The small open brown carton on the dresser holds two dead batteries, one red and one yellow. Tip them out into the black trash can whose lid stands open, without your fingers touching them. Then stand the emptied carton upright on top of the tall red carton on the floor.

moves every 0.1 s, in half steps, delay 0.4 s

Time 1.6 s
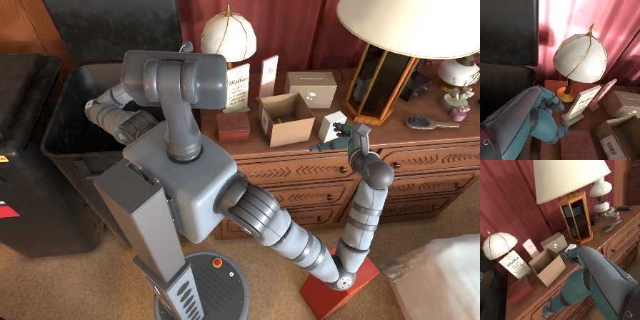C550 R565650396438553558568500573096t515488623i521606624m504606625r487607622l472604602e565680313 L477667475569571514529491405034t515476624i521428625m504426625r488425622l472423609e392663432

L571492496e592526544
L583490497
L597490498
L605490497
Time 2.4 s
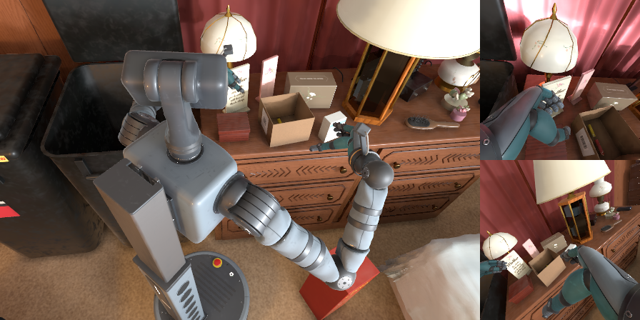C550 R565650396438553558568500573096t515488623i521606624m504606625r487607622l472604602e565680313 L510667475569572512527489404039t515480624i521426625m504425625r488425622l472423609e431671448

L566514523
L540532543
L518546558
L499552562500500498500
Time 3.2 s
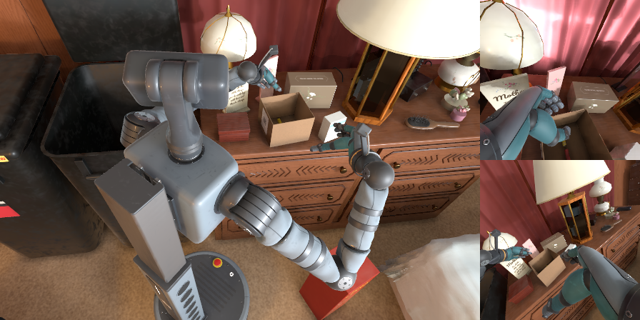C550 R566650396438553558568500573096t515488623i521606624m504606625r487607622l472604602e565680313 L539675487569572512527490404039t515480624i521426625m504425625r488425622l472423609e454670448

hold
hold
hold
hold
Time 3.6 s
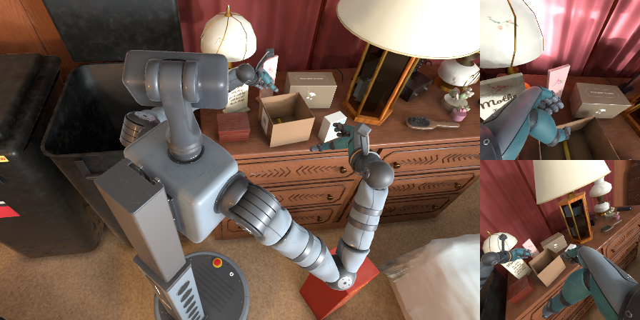C550 R566650396438553558568500573096t515488623i521606624m504606625r487607622l472604602e565680313 L538681494569571512527489404039t515480624i521426625m504425625r488425622l472423609e452672447

hold
hold
L494498499
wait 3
L502510498
L506522499
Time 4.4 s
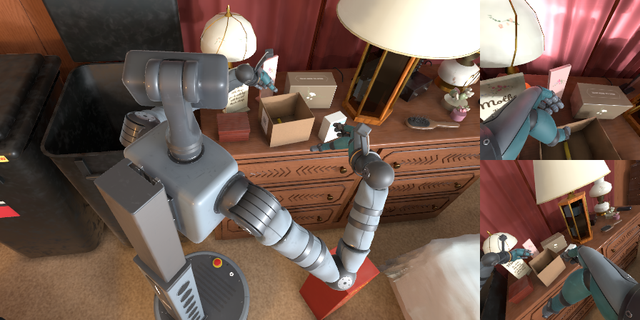C550 R566650396438553558568500573096t515488623i521606624m504606625r487607622l472604602e565680313 L537681494569571512527490404039t515480624i521426625m504425625r488425622l472423609e451672447

L512540499
L516552498500500500500
L516556498
L514552500t500497500i500502500m500502500r500503500l500503500
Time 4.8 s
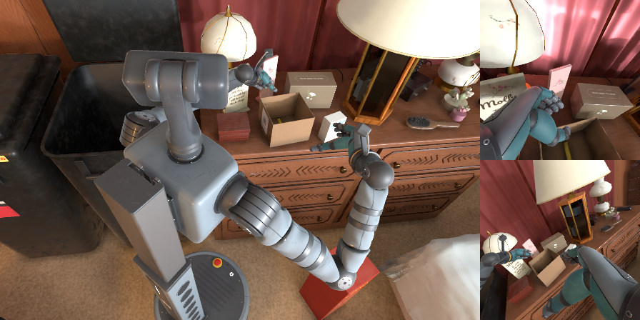C550 R566650396438553558568500573096t515488623i521606624m504606625r487607622l472604602e565680313 L538682494569571512527490404039t515480624i521426625m504425625r488425622l472423609e451673447

L510544499i500504500m500504500r500504500l500504500
L506534501t500495500m500505500r500505500l500505500
L504522500t500496500i500504500m500505500r500505500l500505500
L500514500t500496500i500504500m500505500r500504500l500504500
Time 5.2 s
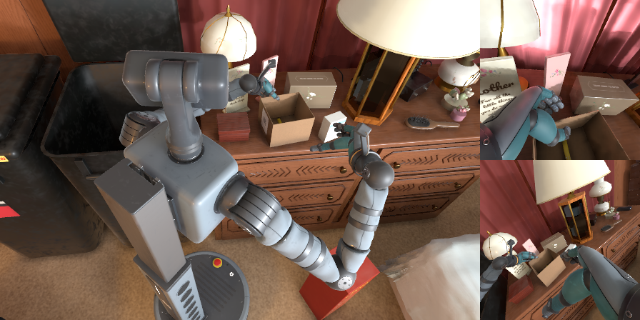C550 R566650396438553558568500573096t515488623i521606624m504606625r487607622l472604602e565680313 L542694494569572512527490404039t515480624i521426625m504425625r488425622l472423609e454677444

L498508500i500504500m500503500
Lt501494499
Lt500499500i500501500
Lt500495499i500502500m500502500r500505500l500505500
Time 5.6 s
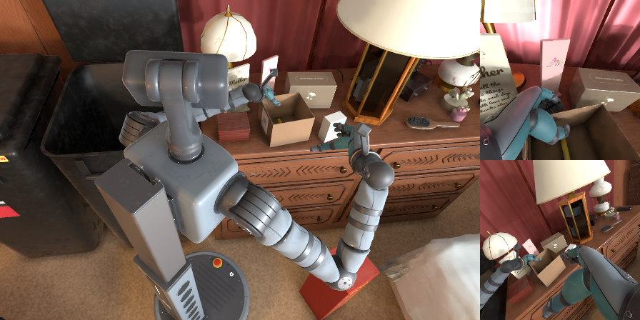C550 R566650396438553558568500573096t515488623i521606624m504606625r487607622l472604602e565680313 L544700494569572512527490404029t515475624i521431625m504431625r488431622l472429609e455679442

Lt501483495i500509498m500506499r500506500l500506500
Lt500498500i500503500m500504500r500504500l500504500
Lt500502502i500502501m500504501r500505500l500505500
Lt499510503i500501502m500504501r500505500l500505500
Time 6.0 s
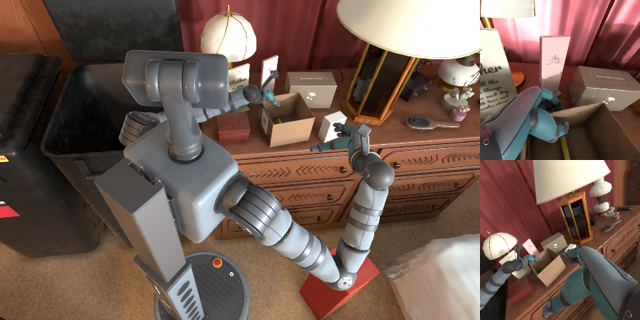C550 R566650396438553558568500573096t515488623i521606624m504606625r487607622l472604602e565680313 L544701495569572512527490404022t515471624i521434625m504434625r488433622l472431609e455679442

Li500504500m500505500r500505500l500505500
Li500506500m500506500r500505500l501505500
Li500506500m500506500r500501500l501505500
Li500506500m500506500l500505500
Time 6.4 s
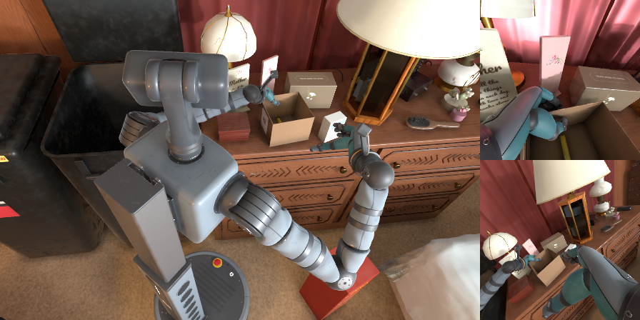C550 R566650396438553558568500573096t515488623i521606624m504606625r487607622l472604602e565680313 L544701495569572512527490404013t515467624i521438625m504439626r488440622l472438609e455679442

Lt501495499i500505499m500502499r500501499l500504500
Lt502479494i499509496m500504497r500503499l500504500
Lt504465485i499515492m500508495r501504498
Lt505462479i498519489m501511494r501505498l500502500
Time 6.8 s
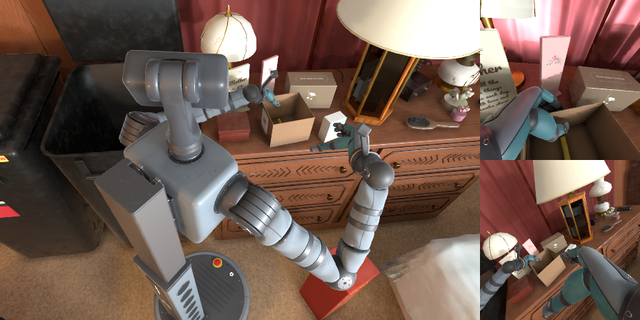C550 R566650396438553558568500573096t515488623i521606624m504606625r487607622l472604602e565680313 L544701495569572512527490404010t515471625i521445626m504446626r488444622l473445609e455679442

Lt505465481l501503499
L496496498i496519490m501512494r500502499l501503499
L496490498i497520489
L496480500e503486508
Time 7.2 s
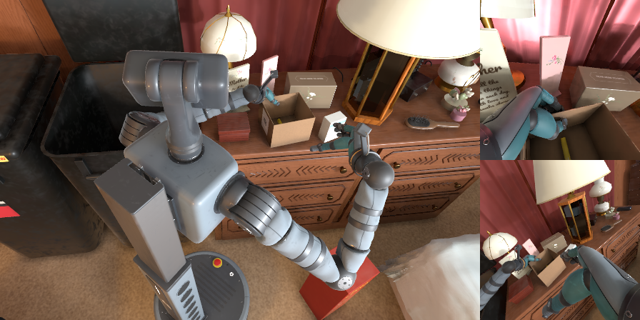C550 R566650396438553558568500573096t515488623i521606624m504606625r487607622l472604602e565680313 L544701495569572512527490404000t516462623i523450624m504449624r488447620l472449609e455679442

L498464500t505465480
L498448496
L499432492
L499422488
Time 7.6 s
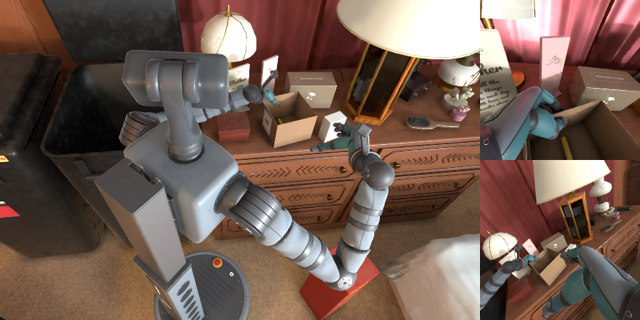C550 R566650396438553558568500573096t515488623i521606624m504606625r487607622l472604602e565680313 L543700494569572512527490404000t516462623i521450624m508449624r488448620l473451609e455678443

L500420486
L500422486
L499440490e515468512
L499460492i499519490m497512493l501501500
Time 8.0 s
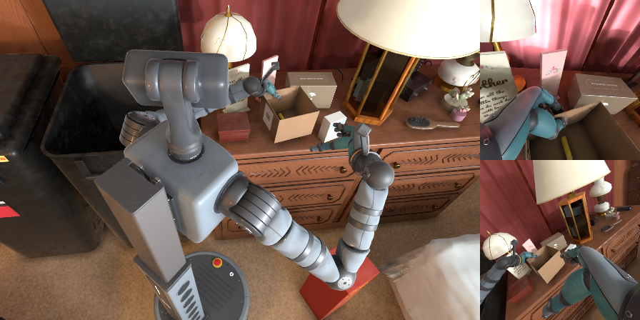C550 R566650396438553558568500573096t515488623i521606624m504606625r487607622l472604602e565680313 L544688494569572512527490404000t516462623i520450624m508450624r488448620l473451609e456674445

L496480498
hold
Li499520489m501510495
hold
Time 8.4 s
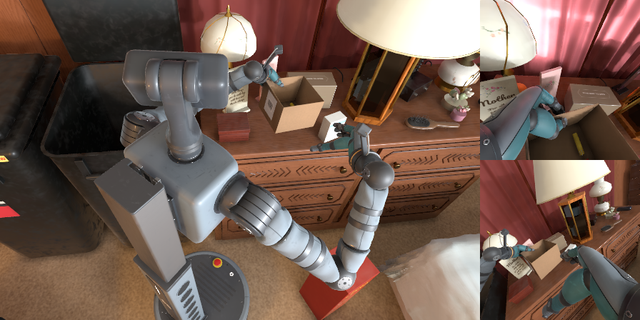C550 R566650396438553558568500573096t515488623i521606624m504606625r487607622l472604602e565680313 L544674491569572512527490404000t516462623i520450624m508450624r488448620l473451609e459668447

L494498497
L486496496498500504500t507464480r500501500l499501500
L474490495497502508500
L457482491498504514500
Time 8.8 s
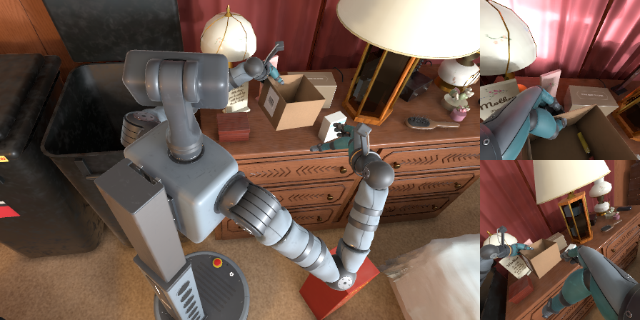C550 R566650396438553558568500573096t515488623i521606624m504606625r487607622l472604602e565680313 L544672491569572512527490404000t515462623i520450624m504450624r488449619l474451609e459667447

L439476485498506522500
L422470481497508530500
L408466476496510536500
L400466473495510542500i498519490r500502499l499501499
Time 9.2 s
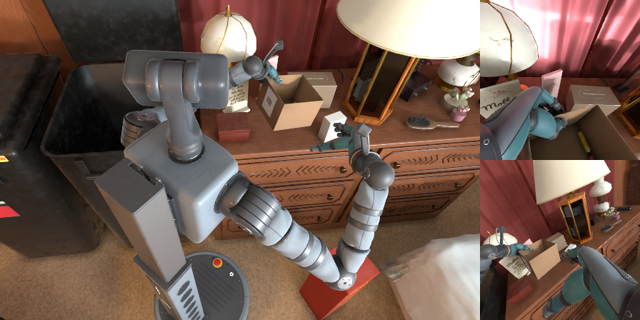C550 R566650396438553558568500573096t515488623i521606624m504606625r487607622l472604602e565680313 L541671490565575511527490404000t515462623i521450624m505450624r488449620l473451609e457666449

L396464473495510544500e453438523
L396464473495512544500e433406525
L394468474493510544500e418388517
L391474482494508540500e413398501
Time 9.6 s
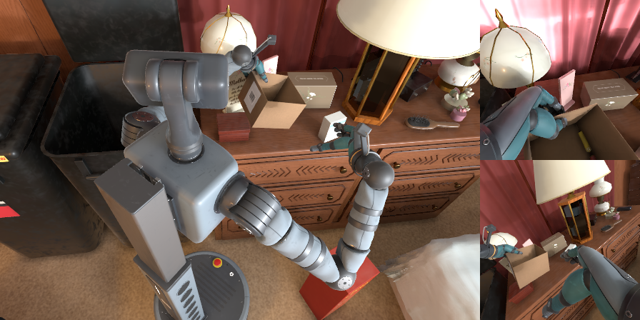C550 R566650396438553558568500573096t515488623i521606624m504606625r487607622l472604602e565680313 L522665485546588506523495403000t516462623i521450624m505450624r488449620l473452609e450660452

L390478490494508536500e419418489
L391482502495508532500e423450484
L392486512495506526500e426468478
L393492524496504522500e421474471
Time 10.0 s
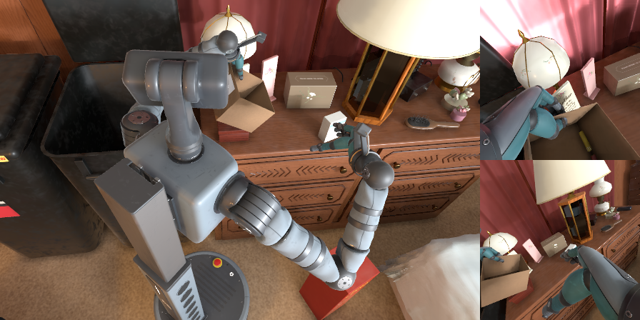C550 R566650396438553558568500573096t515488623i521606624m504606625r487607622l472604602e565680313 L499659480516599501517498401000t516462623i521450624m505450624r488450619l472452608e433639455

L392494534496504516500e425486468
L393494541498504514500e435506471
L393496541498502514500e443516472
L393498541498502514500e447516470
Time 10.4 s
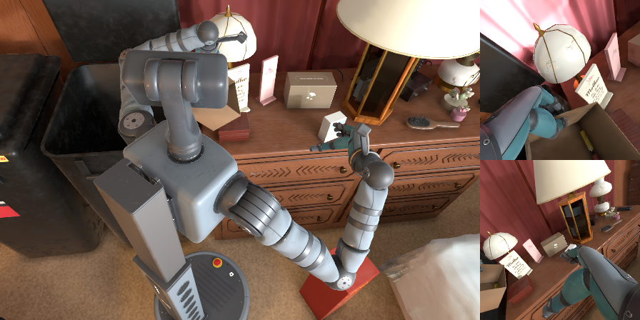C550 R565650396438553558568500573096t515488623i521606624m504606625r487607622l472604602e565680313 L475656481494600498512499401000t516462623i521450624m505450624r488450619l472452608e415630450

L393496541499504512500
L393496539499504512500
L393496539500502514500
L393498539500502514500
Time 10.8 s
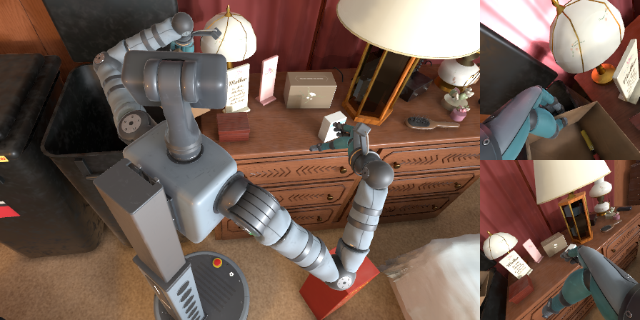C550 R565650396438553558568500573096t515488623i521606624m504606625r487607622l472604602e565680313 L451655490484599497510498400000t516462623i521450624m505450624r488450619l472452608e401632443

L395498539498504514500
L395496539498504514500
L395496539498504514500
L404498536500504516500
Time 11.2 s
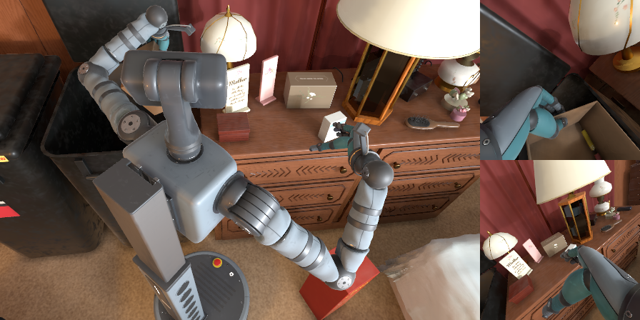C550 R565650396438553558568500573096t515488623i521606624m504606625r487607622l472604602e565680313 L427655499475597496508498400000t516462623i521450624m505450624r488450619l472452608e393636437

L414500533500504518500
L433502525499506524500
L456506517499508530500
L477510512496508536500
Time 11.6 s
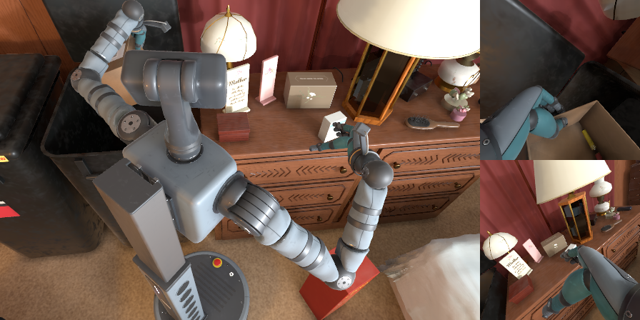C550 R565650397438553558568500573096t515488623i521606624m504606625r487607622l472604602e565680313 L403654508466594495505497400000t517462623i521450624m505450624r488450619l472452608e390638434

L491512505496510540500t504465480m500509495l501500500
L502516498497510542500
L505520494497510544500
L507522495495510544500
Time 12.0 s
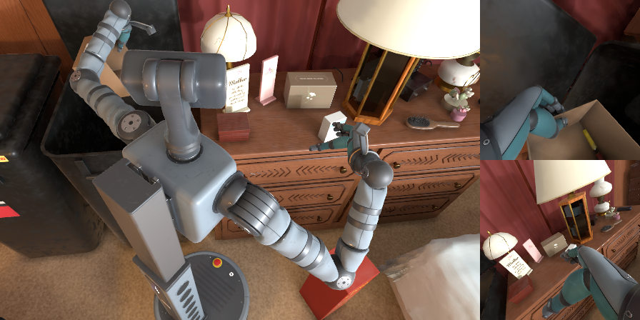C550 R565650397438553558568500573096t515488623i521606624m504606625r487607622l472604602e565680313 L389656514449586496501496400000t517462623i521450624m505450624r488451619l472452608e391638435

L505522494495510544500
L503522494495512544500m500507496
L499524492495512544500
L497526492495510542500i497522489
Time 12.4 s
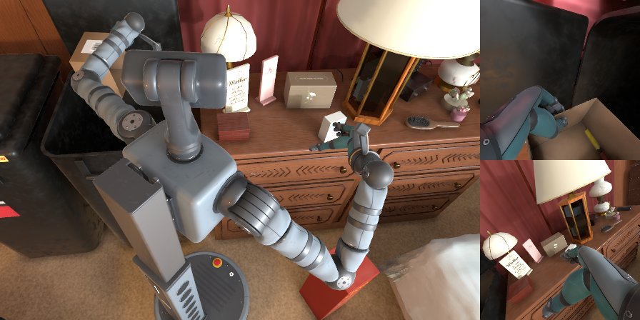C550 R565650396438553558568500573096t515488623i521606624m504606625r487607622l472604602e565680313 L388659514424565499495493400000t517462623i521450625m505451624r488451619l473452608e390639435

L493526493495510542500
L491526493495510544500t502467481i497523487m501505497
L489526491495510544500
L487524491495510542500
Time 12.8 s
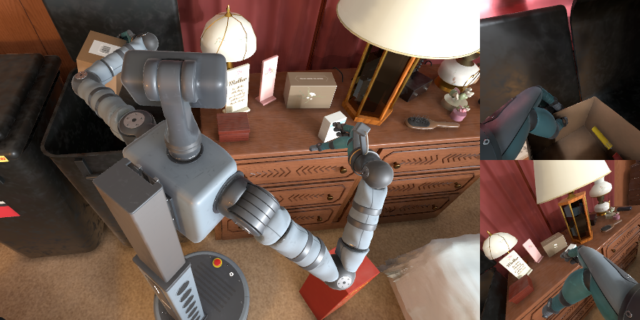C550 R565650397438553558568500573096t515488623i521606624m504606625r487607622l472604602e565680313 L387664513407537505490487401000t518461623i521449625m504452624r488451619l473452608e390641434

L485522492496510540500t501468482i497524486m501507496
L487520493496508534500
L489516495497506526500
L492510495498504518500
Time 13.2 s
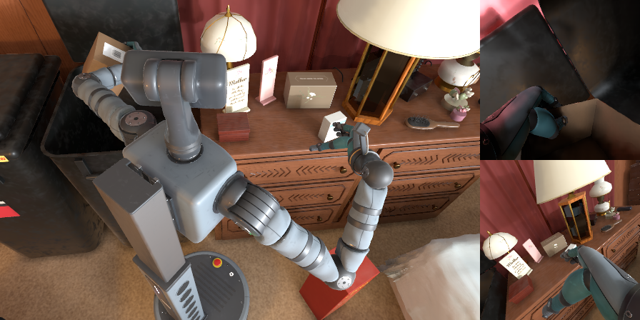C550 R565650397438553558568500573096t515488623i521606624m504606625r487607622l472604602e565680313 L385668513401505511488480403000t518460622i522447625m504451624r488451619l473452608e390642434

L494506495499502512500t500469483i497525487
L498502496499502506500
hold
hold
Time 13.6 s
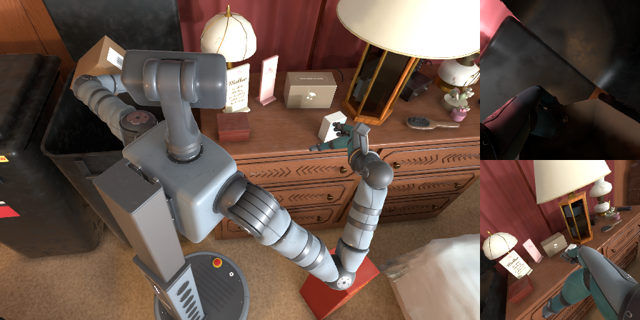C550 R565650397438553558568500573096t515488623i521606624m504606625r487607622l472604602e565680313 L382672512403482517488475404000t518460622i521447625m505451624r488451619l473452608e390644434

hold
hold
hold
L502496496
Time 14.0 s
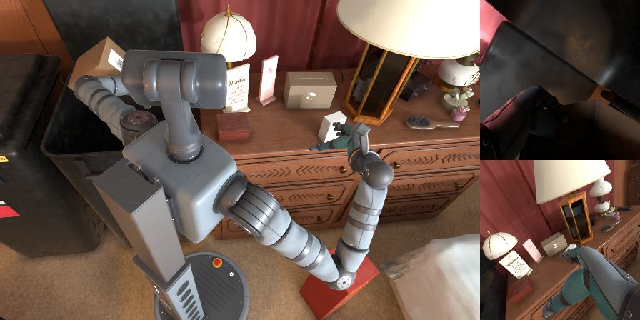C550 R565650397438553558568500573096t515488623i521606624m504606625r487607622l472604602e565680313 L382673512404478519487474404000t518460622i521447625m505451624r488451619l473452608e390644434

Lt499470483i497526485
L500496496
L500496496
hold
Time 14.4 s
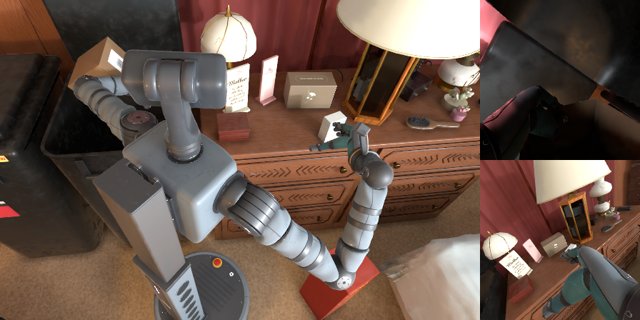C550 R565650397438553558568500573096t515488623i521606624m504606625r487607622l472604602e565680313 L382673512404479518487474404000t518460622i521447625m505451624r488451619l473452608e390644434

hold
hold
hold
Lt498470484
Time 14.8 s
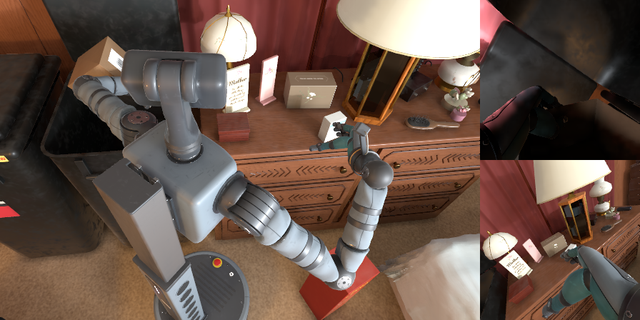C550 R565650397438553558568500573096t515488623i521606624m504606625r487607622l472604602e565680313 L382672512404479518487474404000t518460622i521447625m505451624r488451619l473452608e390644434

hold
hold
hold
hold
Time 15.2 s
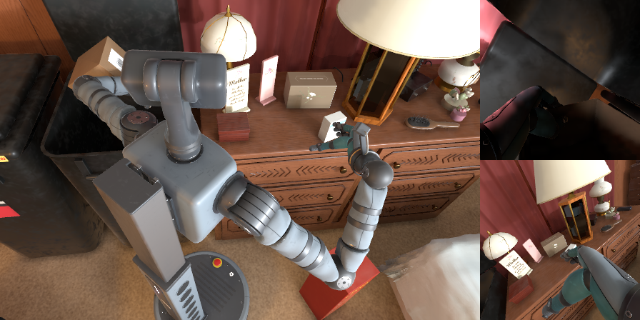C550 R565650397438553558568500573096t515488623i521606624m504606625r487607622l472604602e565680313 L382672512404479518487474404000t518460622i521447625m505451624r488451619l473452608e390644434

hold
hold
hold
hold
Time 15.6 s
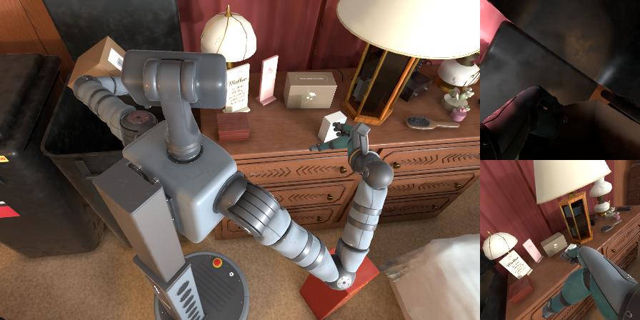C550 R565650397438553558568500573096t515488623i521606624m504606625r487607622l472604602e565680313 L382672512404479518487474404000t518460622i521448625m505451624r488451619l473452608e390644434

hold
hold
Lt497470484m499507497
Rt500506501i500494501m500494500r500494500l500496502 L502494498500498496500
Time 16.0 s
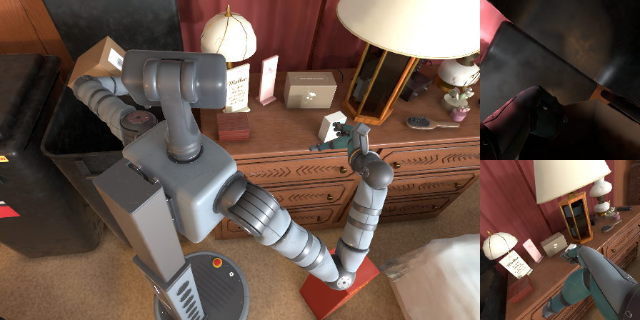C550 R565650397438553558568500573096t515488623i521606624m504606625r487607622l472604602e565680313 L382672512404479518487474404000t518460622i521448625m505451624r488451619l473452608e390644434

Rt500511501i500489501m500488500r500488500l500491504 L506490499501496488500
Rt500511501i500488501m500488500r500488500 L510484499502494478500
Rt500512500i500488500m500488500r500488500l500496502 L512478499503494470500
Rt500512500i500489500m500488500r500488500l501494503 L514472502504492462500
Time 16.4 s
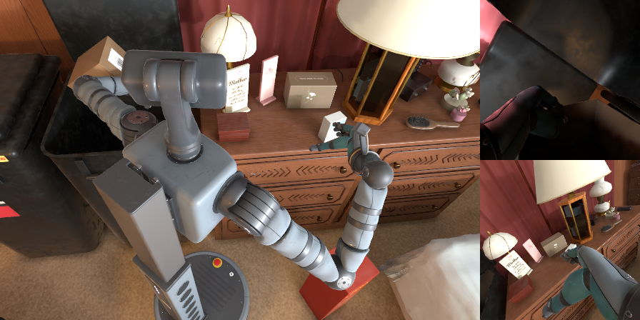C550 R565650397438553558568500573096t515488623i521605624m504606625r487606622l472604602e565680313 L382672512404479518487474404000t517460622i521448625m504451625r488451619l473452608e390644434

Rt500512500i500490500m500488500r500488500l501489503 L516466504505488454500
Rt500512500i500489500m500488500r500488500l500485502 L514464504506486448500
Rt500501500i500500499m500500499r500495500l500491500 L514464502506488446500
Rt501511499i500495499m500498499r500495500l500494500 L518464498506488446500
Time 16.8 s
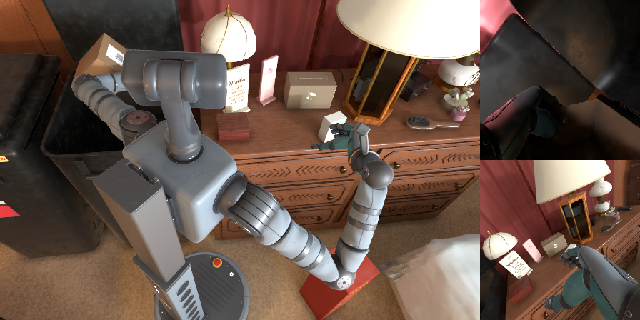C550 R565650397438553558568500573071t515503624i521589626m504590625r488590622l472596606e565680313 L384669512401497514487479403000t517460622i521448625m503451625r488451619l473452608e390642434

Rt500500499i500497500m500497500r500498500l500498500 L527464495506486444500t497470484i497526485m502507496
Rt500503500i500495501r500497500l500497500 L542466486506486444500
Rt499501500i500497500m500496500 L559470478506488446500
Rt500514498i500494499 L576472470504488446500
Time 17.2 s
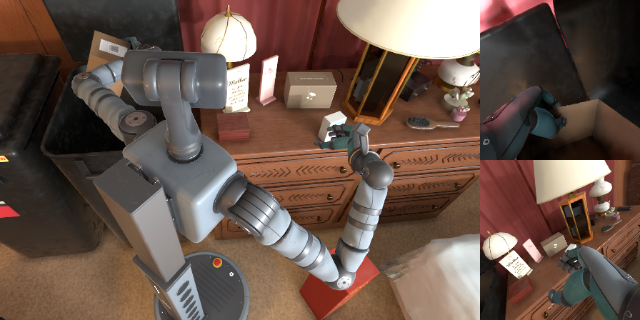C550 R565650397438553558568500573052t515514624i521580625m504581625r488578622l472581609e565680313 L388664513406535505490487401000t516460622i521448625m503451625r488451619l473452608e390641434

Rt500501500i500499500 L588476463504488446500
Rt501507500i500496500m500497500 L597480456506488448500e515486510
Rt500494501i500502500m500499500 L600484453503488450500e510486505
Ri500502500 L602490451503490452500
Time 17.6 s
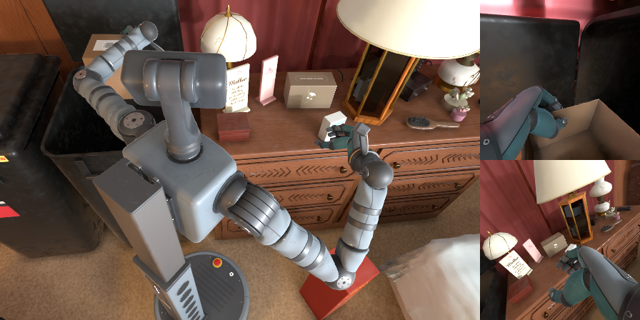C550 R565650397438553558568500573041t515519624i521574625m504576625r488575622l472577609e565680313 L399658510429571499496495400000t516461623i521449625m504450625r488450619l473452608e392639436

L602496451501494456500t498468483i497523487m501508495
L602502449500498460500
L603506445500500464500
L605508445500502466500
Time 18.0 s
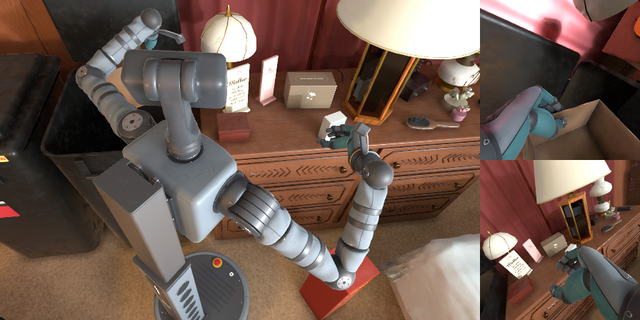C550 R565650396438553558568500573035t515523624i521573625m504573625r488575622l472577609e565680313 L422655501462592498503499400000t515462623i521450624m504450625r488450619l473452608e394636438

L605510445499504468500
L605514445498504468500
L605514443498504468500e524490517
L605514443499504470500
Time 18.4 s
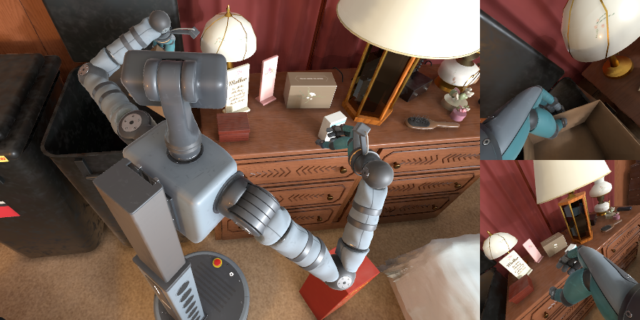C550 R565650396438553558568500573040t515519624i521574625m504574625r488575622l472577609e565680313 L446656490490600499504499400000t515462623i521451624m506450625r488450619l473452608e396636440

L605514445499504472500
L603520445499504474500
L601522443501504474500
L599526440500504478500t500467482i497521488l501501500
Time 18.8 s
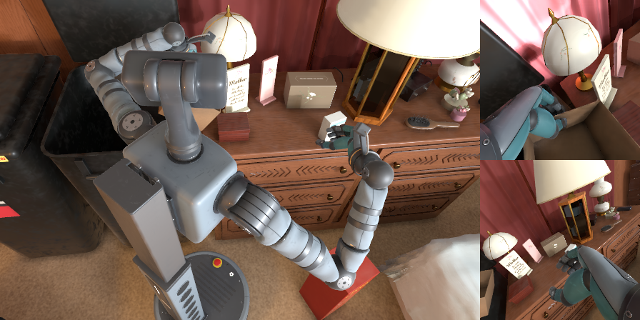C550 R565650396438553558568500573040t515519624i521574625m504574625r488575622l472577609e565680313 L470659478514599498501498400000t515462623i521451624m506450625r488450619l473452609e401634444

R500500498 L599528440498504482500e579498531
R506502497500504500500 L599532438498502484500e591498528
R514502498498510500500 L597532438500502484500e602506521
R525506497494516499500 L597534438500502486500e605512515
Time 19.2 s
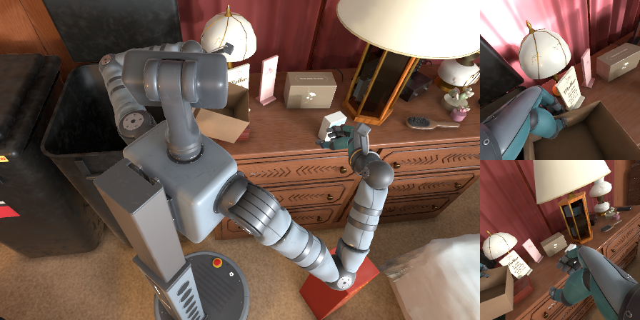C550 R565650396438553558568500573040t515519624i521574625m504574625r488575622l472577609e565680313 L494664466533594498498499400000t515463623i521451624m506450625r488450619l473452609e414634450

R536510498492522501500 L597532440500502486500
R547512495492530501500 L595532438500502486500
R553514492490534501500 L595534438500502484500
R556514488488536499500 L595534440500502484500e603528477
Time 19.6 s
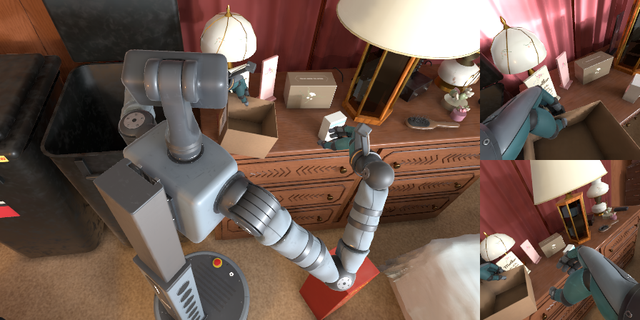C550 R568651396441554560572501570040t515519624i521574625m504574625r488575622l472577609e565679312 L516671453544590497495499400000t515463623i521451624m506450625r488450619l473452609e436635455

R554514486488536499500e503488490 L595534440500502486500e600526469
R552514482490536501500e501488490 L595534440500502486500t501466482m499508496r501502499l502501499e595530460
R551516477490536501500e502488486 L595534442500502486500e588532451
R549514473488536499500e503486488 L591532444500502486500e580532446
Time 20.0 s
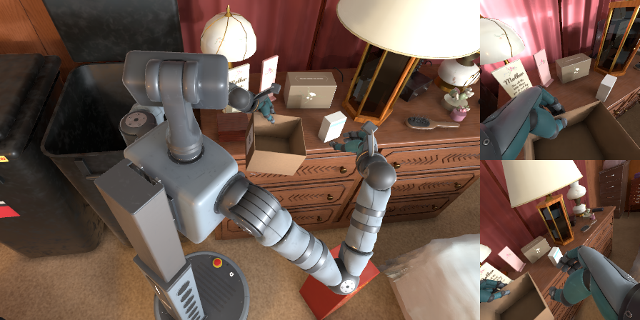C550 R580654396455558568586506551040t515519624i521574625m504574625r488575622l472577609e566676308 L539678439553585496494499400000t515463623i521451624m506450625r488450619l473452609e460641453

R545512471488534499500 L586530447500502486500e571534443
R539510470490530501500 L573526456499500488500i497520488m501507496l500500499e556544444
R533508473492526501500 L558522464501500490500e540550450
R522504480494520499500 L539514476e524544460
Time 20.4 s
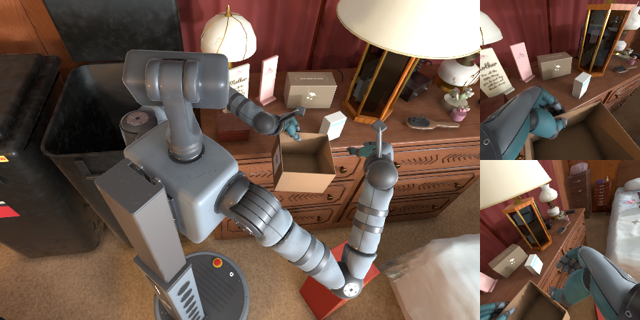C550 R593658391475564573596509526040t515519624i521574625m504574625r488575622l472577609e566674306 L561686426561579495492500400000t515463623i521451624m504450625r489450619l474452608e479647442

R511504487496514500500 L524508486500500496500l500499501
R503500494 L510502497
L500500500
Li497520489r500502499l501501499
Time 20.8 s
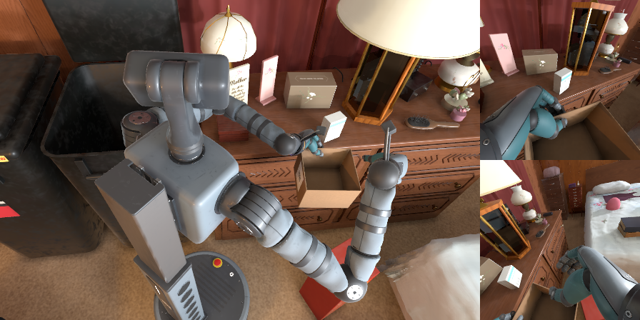C550 R603660385490569572599511503040t515519624i521574625m504574625r488575622l472577609e566672304 L577692416567574495492501400000t515463623i521451624m505450625r489450619l473452608e489657432

L496498502498500498500
hold
Lt502466482l499500500
hold
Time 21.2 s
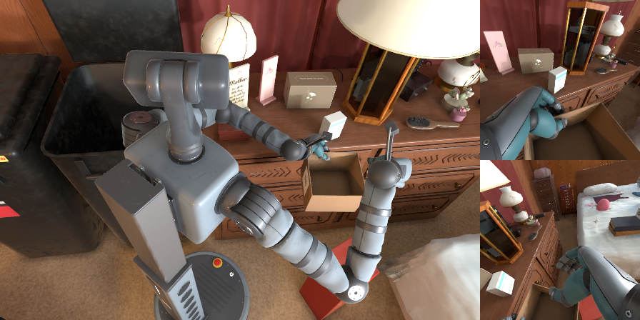C550 R605661384493570571599511499040t515519624i521574625m504574625r488575622l472577609e566672304 L580692415568573495492501400000t515463623i521451624m505450625r489450619l473450609e490658430

hold
L496500502
R494498499 L494500503
hold
hold
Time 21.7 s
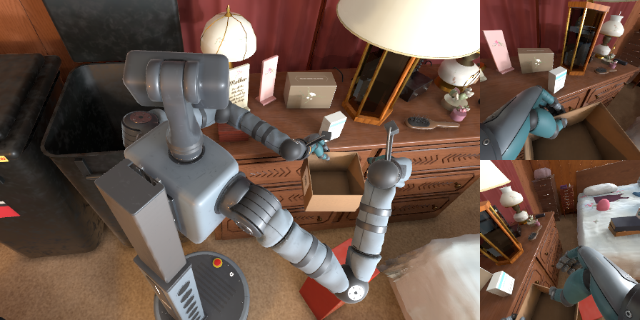C550 R605661384493570571599511499040t515519624i521574625m504574625r488575622l472577609e566672304 L580692415568573495492501400000t515463623i521451624m505450625r488450619l473451608e490658430

hold
R496510500
R496522502502500498500
R496540504504500498500
